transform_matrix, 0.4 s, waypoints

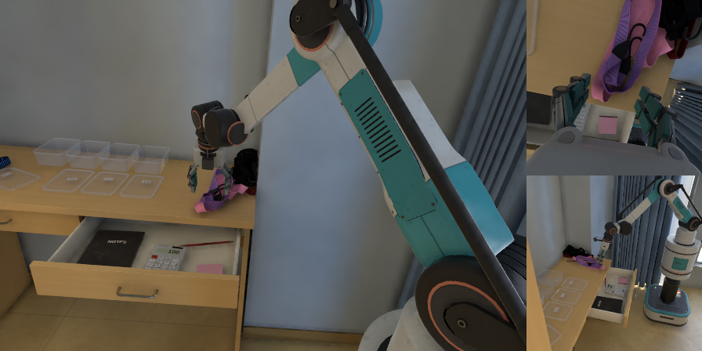R 447 -636 836, 0 -26 -97, -100 -1 1, 90. Camera 325 286 1341, -4 -90 -44, -100 0 9
matrix: 0.009 -1.000 -0.003 0.447 -0.966 -0.008 -0.258 -0.636 0.258 0.005 -0.966 0.836; gripper: 0.090

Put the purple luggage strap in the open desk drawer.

matrix: 0.008 -1.000 0.003 0.440 -0.965 -0.008 -0.263 -0.654 0.263 -0.001 -0.965 0.807; gripper: 0.086
